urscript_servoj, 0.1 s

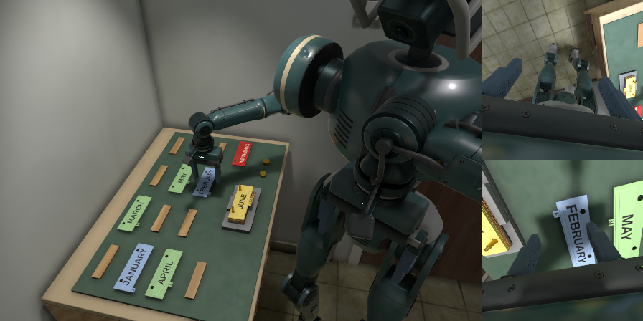R joints -45 28 42 115 47 -90 -50, 151 -499 78, 0 2 -100, 51 -86 -1, 66. L joints 110 35 -83 118 113 -98 86, 339 98 438, 0 0 -100, 0 -100 0, 110. Torso joints 486. Base. Camera 678 199 862, -54 -55 -64, -70 71 -2
servoj([-0.7831, 0.4974, 0.7335, 2.0059, 0.8235, -1.5702, -0.8736]) # right
rq_move(101) # right
servoj([1.9171, 0.6147, -1.4413, 2.0609, 1.9797, -1.7186, 1.4956]) # left
rq_move(0) # left
set_torso([0.486])
set_base([0.000, 0.000, 0.0000])

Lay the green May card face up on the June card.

servoj([-0.7660, 0.5666, 0.7842, 1.8206, 0.8799, -1.5133, -1.0014]) # right
